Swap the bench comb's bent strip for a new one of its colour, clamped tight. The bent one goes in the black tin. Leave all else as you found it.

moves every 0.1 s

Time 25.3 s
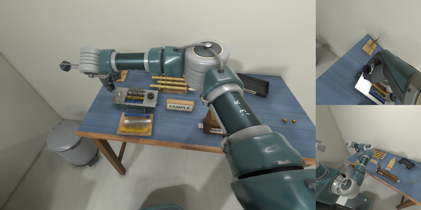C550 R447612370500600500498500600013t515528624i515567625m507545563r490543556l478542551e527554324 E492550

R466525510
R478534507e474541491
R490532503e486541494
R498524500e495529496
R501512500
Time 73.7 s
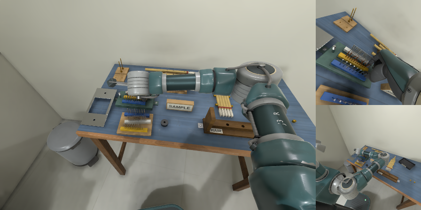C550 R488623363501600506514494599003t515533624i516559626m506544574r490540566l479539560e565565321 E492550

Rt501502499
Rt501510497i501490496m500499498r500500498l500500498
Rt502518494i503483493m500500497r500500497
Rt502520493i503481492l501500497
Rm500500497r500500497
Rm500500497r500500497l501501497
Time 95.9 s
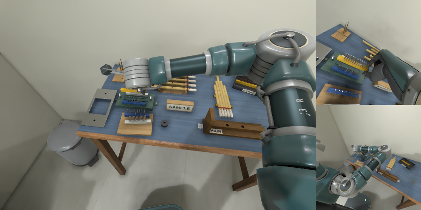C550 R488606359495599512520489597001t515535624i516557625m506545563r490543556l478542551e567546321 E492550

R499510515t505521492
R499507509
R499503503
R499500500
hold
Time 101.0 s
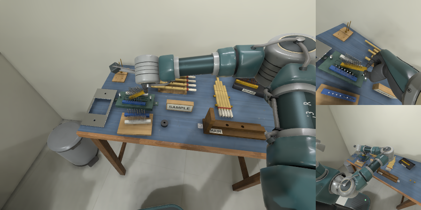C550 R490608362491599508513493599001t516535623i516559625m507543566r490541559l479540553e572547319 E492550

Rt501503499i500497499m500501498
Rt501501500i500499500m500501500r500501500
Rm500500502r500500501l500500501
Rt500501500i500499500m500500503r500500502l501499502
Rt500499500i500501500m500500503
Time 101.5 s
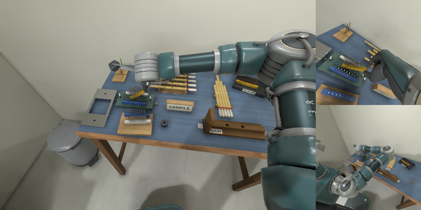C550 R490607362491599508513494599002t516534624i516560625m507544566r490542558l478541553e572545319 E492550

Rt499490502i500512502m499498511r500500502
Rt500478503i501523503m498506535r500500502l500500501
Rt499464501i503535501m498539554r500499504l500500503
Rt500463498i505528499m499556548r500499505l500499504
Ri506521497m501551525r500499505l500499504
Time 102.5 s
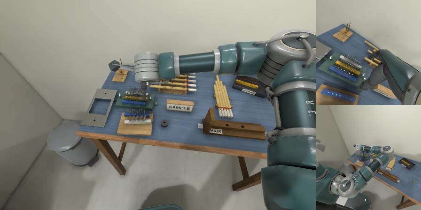C550 R490607362491599508513494599096t515488623i523605624m507606625r491540566l479539560e572546319 E492550

Rm500499500
Ri498500500m499485500
Ri495500500m498459488
Ri493500499m499444465
Ri494500499m501454452
Rm502477461
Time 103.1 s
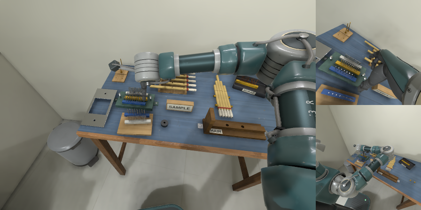C550 R490607362491599508513494599075t515487623i517605624m505549594r491540566l479539560e572546319 E492550

hold
Rm500499494
hold
hold
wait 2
R494503500499501494500t500505501i500488502
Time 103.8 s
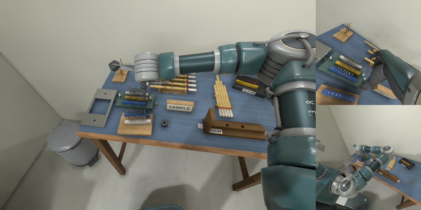C550 R490607362491599508513494599072t515487623i515605623m506543575r491540566l479539560e572546319 E492550

R490507501498502490500t500511501i500482502
R490506501499502491500t500511501i500483501
Rt500513500i500487500
Rt500513500i500487500
R501499499t500513500i500487500
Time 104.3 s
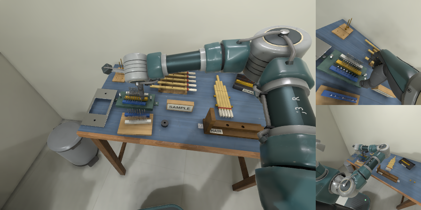C550 R488609362501600506515494599044t515504624i515583625m506543575r491540566l479539560e564545321 E492550

Rt500513500i500488500
Rt500512500i500488500
Rt500510500i500489500
Rt500509500i500493500
Rt500509500i500495500
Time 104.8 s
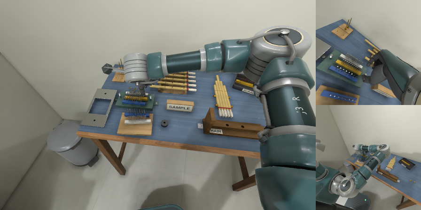C550 R488609362501600506515494599018t515521624i516565625m506543575r491540566l479539560e564545321 E492550

Rt500510500i500497500
Rt500501499i500496499
Rt500507498i501489497m500500498r500500498l500500498
Rt500503500i499500500m500500499r500500501l501500500
Rt500505500i500498500r499500500
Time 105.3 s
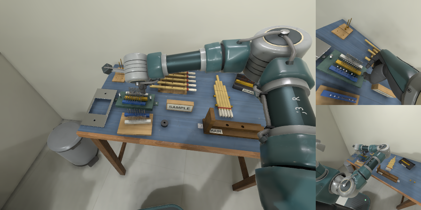C550 R488609362501600506515494599004t515530623i516557624m506543573r491540565l479539559e564545321 E492550

Rt501510498i501493498m500500498r499500498l500500498
Rt500500501i500503501m500500501r500500501l500500501
Ri499505501r500500501
R499501499l500500501
R499509499
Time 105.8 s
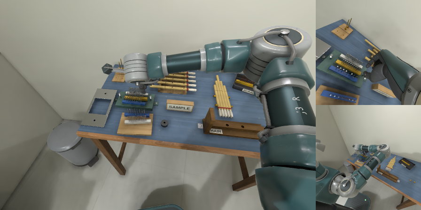C550 R488609362501600506515494599005t515532625i516561625m506543574r490540566l479539560e564545321 E492550

R499518499
R500526499
R500528499
R500523499
R499515499
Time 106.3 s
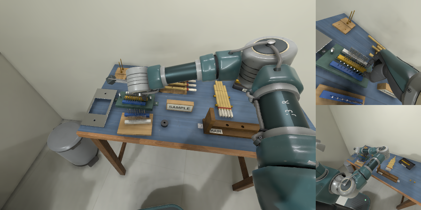C550 R488621362501600506515494599006t515531625i515562625m506544574r490540566l478539559e563551322 E492550

R499508499
R499506499
hold
hold
Rt500501500
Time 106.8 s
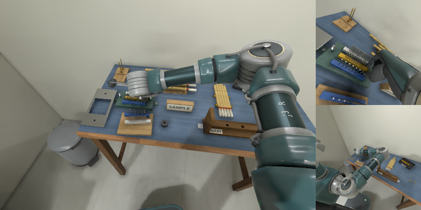C550 R488623363501600506515494599005t515532625i515561625m506544574r490540566l478539559e563552322 E492550

Rt500506500i501496500
hold
Rt500506500
Rt500505498i500496498
Rt501512495i501488495m500500497r500500498l501500498
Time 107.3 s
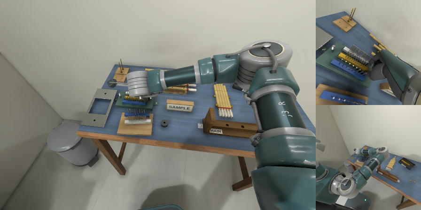C550 R488623362501600506515494599001t515535625i516560626m506543574r490540566l478539559e563552322 E492550

Rt502519492i503481492r500500497
Rt502520492i503481493m500500497l501500497
Rm500500497r500500497
Rm500500497r500500497l501500498
Rm500500497l501500498
Rm500500497r500500497l500500498
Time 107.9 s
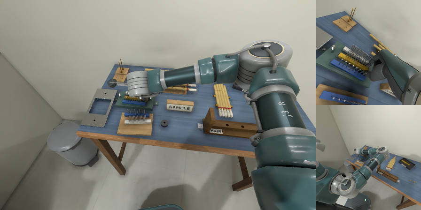C550 R488623362501600506515494599000t515536624i516559625m506544569r490540561l479539555e563552322 E492550

hold
R499500499m500500497r500501497l500500498
R498500499
R496500499m500500497r500501498l500501498
R496499500
R497500500
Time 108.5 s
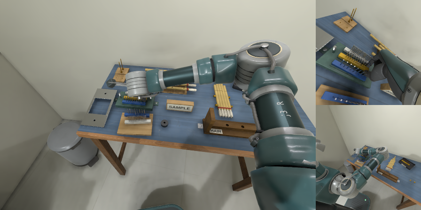C550 R487624363501600506515494599000t515536624i516559625m507544564r490541557l478540552e562553323 E492550

R499501499m500501498r500501499l500501499
R499502499
R499503499
Rr499501499l500501499
R500502500
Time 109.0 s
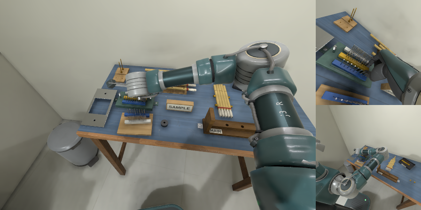C550 R487624363501600506515493599000t515537624i516559625m507545563r490542556l478542551e561553323 E492550

hold
hold
R500502499
hold
R499502498
hold
R499502498
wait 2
R499501497
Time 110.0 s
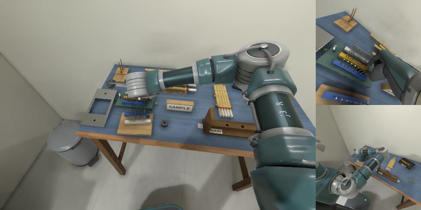C550 R487624362501600506515493599000t515537624i516559625m507545563r490542556l478542551e561553323 E492550

hold
R499501497
hold
R499501497
hold
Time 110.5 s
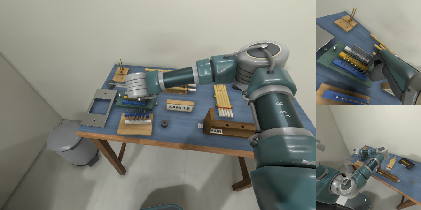C550 R487624362501600507515493599000t515537624i516559625m507545563r490542556l478542551e561553323 E492550

R499502498
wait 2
R500502499
hold
R500502500
Rt502514495i502486494
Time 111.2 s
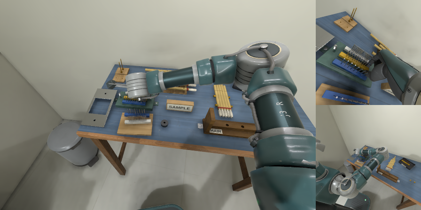C550 R487624362501600507515493599000t515537624i516559625m507545563r490542556l478542551e562553323 E492550

R500501500t501505499i501495499
Rt500499500i500501500
Rt500499500i500502500
Rt500498500i500502500
hold
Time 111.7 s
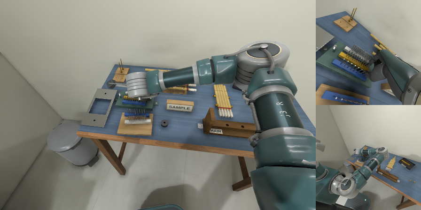C550 R487624362501600506515494599003t515536624i516562625m507545563r490542556l478542551e562553323 E492550

hold
Rt500498500
hold
hold
Rt500497500
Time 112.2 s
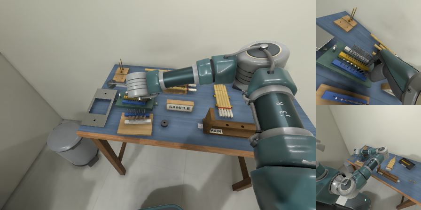C550 R487624362501600506515494599003t515535623i516562625m507545563r490542556l478542551e562553323 E492550

Ri499500500
R500500498t500497501
R500499498
R499498498i499500499
Rt499496501
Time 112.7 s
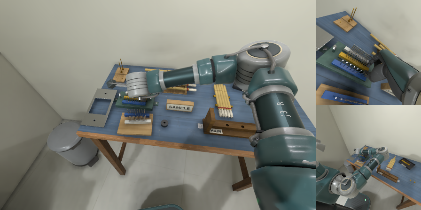C550 R487624362501600506515494599004t516535624i515562625m507545563r490542556l478542551e562553322 E492550

R499499498i500500499
Ri500500501
Rt499496501i500501501m500499512r500498510l501497509
Rt500501500i500499500m500499511
Rt499497501i500499500m500499506r500499506l501498505
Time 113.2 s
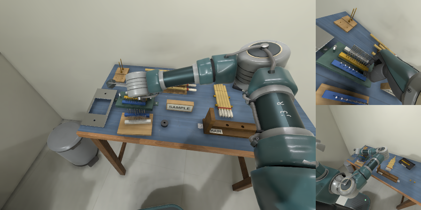C550 R487624362501600506515494599004t515534624i515562625m507543571r490540563l479539557e562553322 E492550

R500500500t500496501m499500502r500500502l500500502
R500499501t499495501m499500502r500500501l500500501
R500498501m500500502
R499497500t499496500m500500502
R499496500
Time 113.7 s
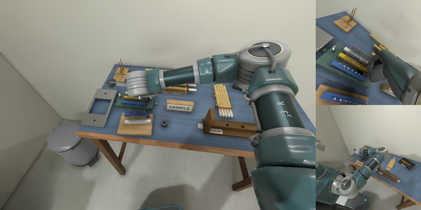C550 R487623363501600506515494599006t515531625i515562626m506543574r490540566l478539559e562552322 E492550

R500495499
R501492499t500501500
R502488498
R502482498t500502500
R501478498
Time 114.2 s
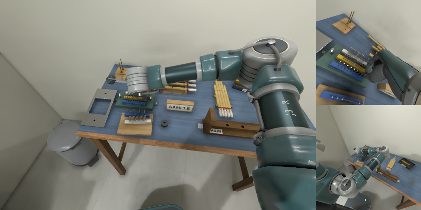C550 R488618362501600506515494599007t515531624i515562626m506543575r490540566l478539559e563550322 E492550

R499472499t500501500
R499471499
R499479499
hold
hold
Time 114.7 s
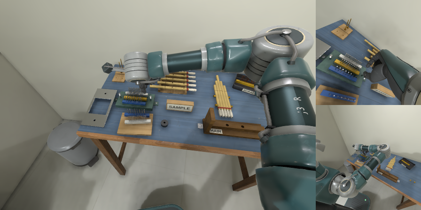C550 R488608362501600506515494599006t515532624i515562626m506543575r490540566l478539559e565544321 E492550

hold
hold
R488499500t500495500i499505500
R476499502t500489500i499511500
R463498504t500484500i499516500
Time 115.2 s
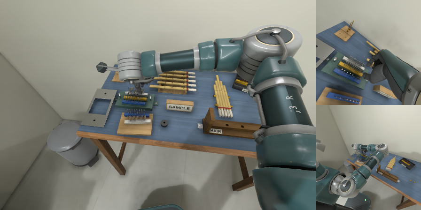C550 R482608363501600506515494599015t515525625i515568626m506543575r490540566l478539559e560545322 E492550

R457498505t500482500i500518500
R454498505500499500500t500482500i500518500
R454499505501499500500
R454500505502498500500
R455501505503498500500
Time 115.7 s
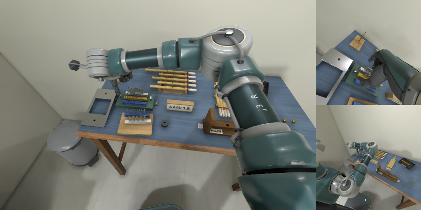C550 R460608367502600507513493599046t515505625i515589626m506543575r490540566l478539559e539546324 E492550

R456502505505497499500
R457503504506496499500
R457504504506495499500e461516494
R459504504506495499500e466525493
R465504503505496500500e471529494
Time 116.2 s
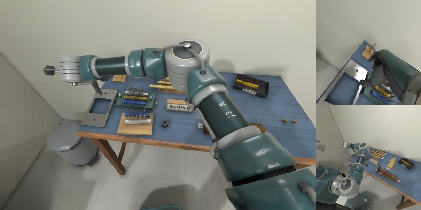C550 R439609370503599516505484599047t515504625i515589626m506543575r490540566l478539559e519551322 E492550

R474503502504497500500e478522494
R486501501e487511496
Re494505498
hold
hold
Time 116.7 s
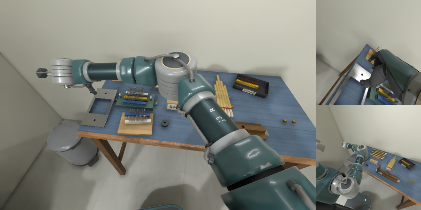C550 R433610370503598519503481598047t515504625i515589626m506543575r490540566l478539559e513557320 E492550

hold
hold
hold
R501499499
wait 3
Rt500499500i501501500
Rt500496500i502506500m499501511
Rt500490500i505511500m499514534
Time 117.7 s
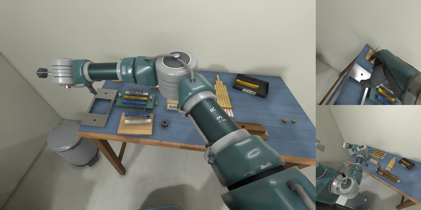C550 R434610370503598519503481598048t515503625i516590626m506543577r490540566l478539559e513557320 E492550

Rt500486499i506512500m499544548
Rt500488498i507511498m501558538
Rm501549518
Rm501527502
hold
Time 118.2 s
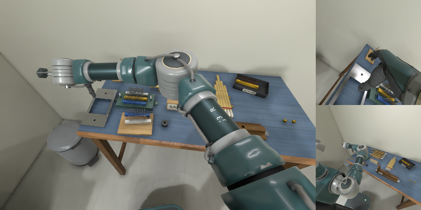C550 R434610370503598519503481598096t515489623i524605624m506603626r490540566l478539559e513557320 E492550

Ri500501500
hold
hold
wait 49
R501505500t500503501i500496501m500498500
R501511501t500513501i500489501m500493500
